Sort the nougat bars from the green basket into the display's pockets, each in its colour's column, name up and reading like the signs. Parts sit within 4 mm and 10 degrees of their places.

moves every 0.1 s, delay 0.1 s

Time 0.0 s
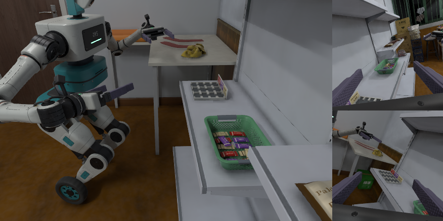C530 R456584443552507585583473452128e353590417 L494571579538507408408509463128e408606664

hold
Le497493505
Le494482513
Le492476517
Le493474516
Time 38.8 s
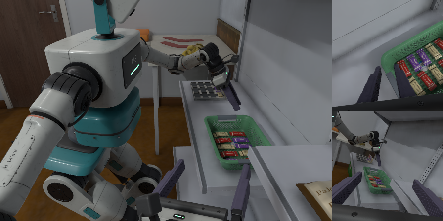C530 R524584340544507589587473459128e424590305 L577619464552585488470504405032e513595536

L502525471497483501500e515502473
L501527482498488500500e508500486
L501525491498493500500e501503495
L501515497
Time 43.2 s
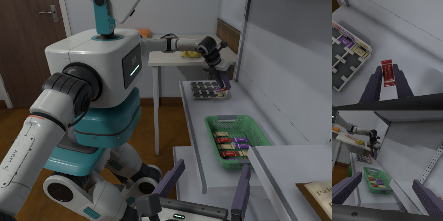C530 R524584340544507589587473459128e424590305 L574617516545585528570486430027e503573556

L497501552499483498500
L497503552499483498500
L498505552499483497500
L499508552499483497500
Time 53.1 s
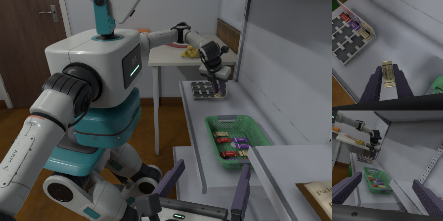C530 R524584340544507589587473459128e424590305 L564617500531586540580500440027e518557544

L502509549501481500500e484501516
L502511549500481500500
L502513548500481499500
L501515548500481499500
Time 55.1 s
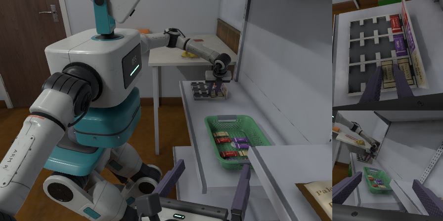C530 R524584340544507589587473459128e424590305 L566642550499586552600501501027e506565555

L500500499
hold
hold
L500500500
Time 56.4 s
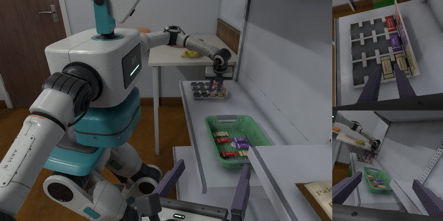C530 R524584340544507589587473459128e424590305 L567633542505586551600500491032e507562555

L505488458501517500500
L505489457501518500500
L506491456500518500500e515494487
L506493456500517500500
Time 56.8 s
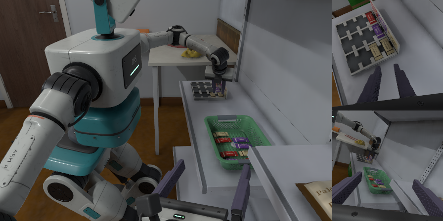C530 R524584340544507589587473459128e424590305 L569627523519585549594500465032e512561550

L506494456500517500500
L505495456500518500500
L505496456500518500500
L506497456500518500500
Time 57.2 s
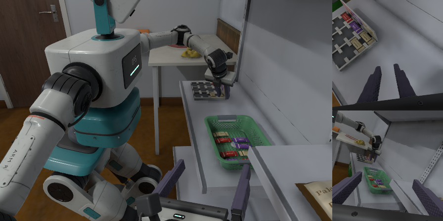C530 R524584340544507589587473459128e424590305 L571625503531585543581500441032e519559543

L506498455500518500500e514497481
L505498455500518500500e514497479
L505499456500518499500e512497481
L506500456499518499500e511497480
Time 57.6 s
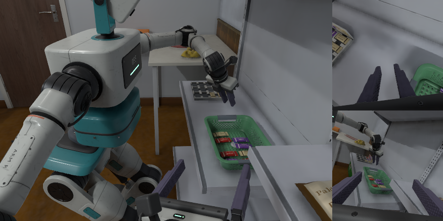C530 R524584340544507589587473459128e424590305 L573624483542585533561501421032e525558534

L506500456499518500500
L505500455500517500500
L505501455500517499500
L506502455500518499500
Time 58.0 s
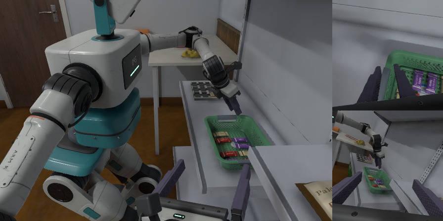C530 R524584340544507589587473459128e424590305 L576624463550584521538500407032e530558524

L506503456499518500500
L505504456499518500500
L505508457500518499500
L505512459500517499500e505503480
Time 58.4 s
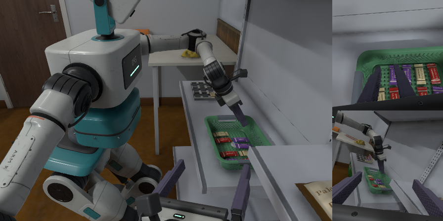C530 R524584340544507589587473459128e424590305 L578625443554584506511500401032e534559514

L504517469499512500500
L503518481499507500500
L501513492
hold
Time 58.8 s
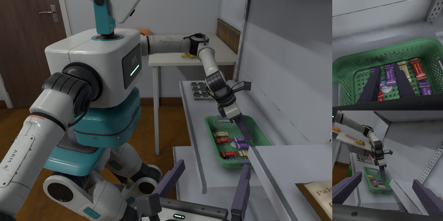C530 R524584340544507589587473459128e424590305 L579633431554584498495500400032e535562507

hold
hold
L499510500500501500500
L499519500500502500500
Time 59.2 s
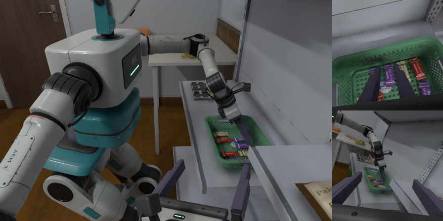C530 R524584340544507589587473459128e424590305 L579633431554584497495500400032e535562506

L500521500
L500518501
L500513500
L500509499
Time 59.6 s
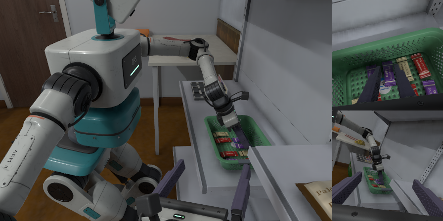C530 R524584340544507589587473459128e424590305 L579642431554584497494500400032e535567506

L500504500
hold
hold
L500500500500500500491
hold
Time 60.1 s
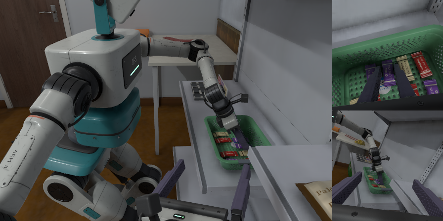C530 R524584340544507589587473459128e424590305 L579644431554584496494500400032e535568506

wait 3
L500500500500500500495
hold
hold
L500492500
L500483501
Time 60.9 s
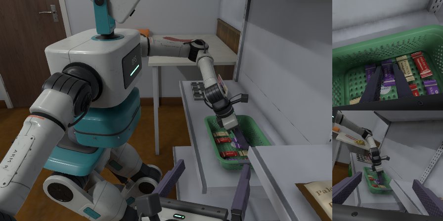C530 R524584340544507589587473459128e424590305 L579644431554584497494500400027e535568506

L499474510500497500500
L498468522500492500500
Re500500500 L497468534500487500500e496480519
L495472542500483500500
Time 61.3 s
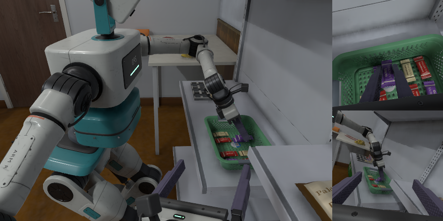C530 R524584340544507589587473459128e424590305 L579633436555584499499500400027e535563510

L495479548500481501500
L495485551501481501500
L495490552501481500500
L495494553501481500500
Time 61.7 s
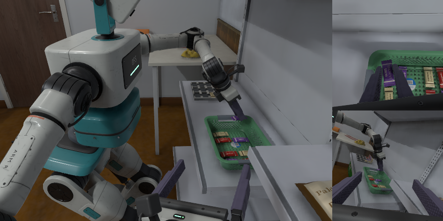C530 R524584340544507589587473459128e424590305 L577623456553584513525499403027e531558521

L495497554500481500500e486495527
L494498554500481500500
L494499553501482501500
L495500553501482501500
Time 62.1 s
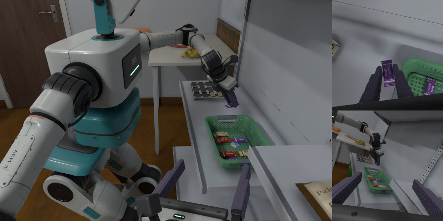C530 R524584340544507589587473459128e424590305 L575621480547584527552499414027e525556534

L495501553500481500500
L494502553500481500500
L494503553501482500500
L495503553501482500500
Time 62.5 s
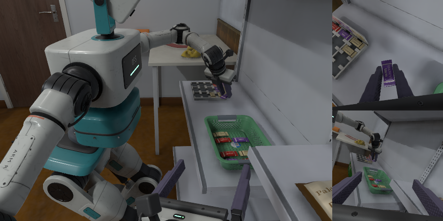C530 R524584340544507589587473459128e424590305 L572621504537584539574499433027e517558545

L495504553500482500500e479499519
L494505553500482500500
L494506553500482500500
L495507552501482500500
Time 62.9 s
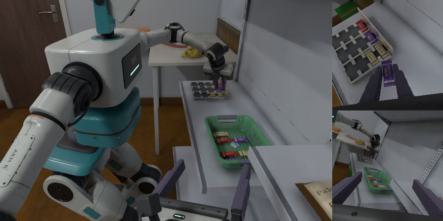C530 R524584340544507589587473459128e424590305 L570623527525584548589499455027e508558554

L495508552501482500500
L495509551500482500500
L495512551500482500500
L495514548501484500500
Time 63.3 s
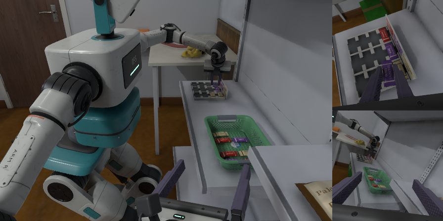C530 R524584340544507589587473459128e424590305 L568627551510584553598500482027e501560559

L496516537501489500500
L498515524501495499500
L499509511500498499500
L500503503
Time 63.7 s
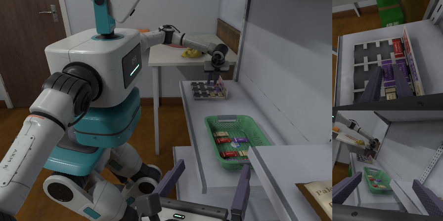C530 R524584340544507589587473459128e424590305 L567634567500584554600500500027e499562560

hold
hold
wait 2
L500500499
hold
